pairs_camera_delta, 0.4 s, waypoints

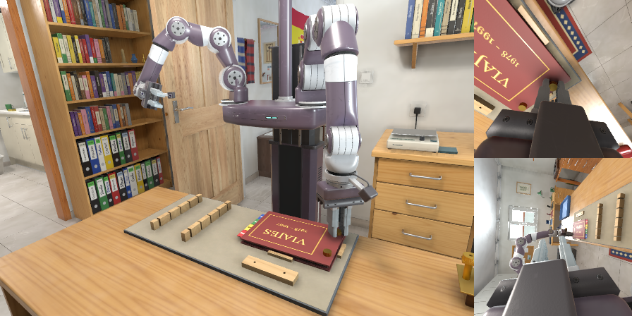R -267 -198 941, 51 35 -79, -28 93 23, 26. L 247 174 673, 6 95 29, 99 -10 10, 17. Base. Camera 415, -6 -96 -29

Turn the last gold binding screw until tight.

R: position x=+0 y=+0 z=+0 rotation rx=+0.0 ry=+0.0 rz=-0.1 | L: position x=+0 y=+0 z=+2 rotation rx=-0.7 ry=-10.8 rz=-3.0 grip=+10 | base forward=+0 left=+0 turn_left=+0.0
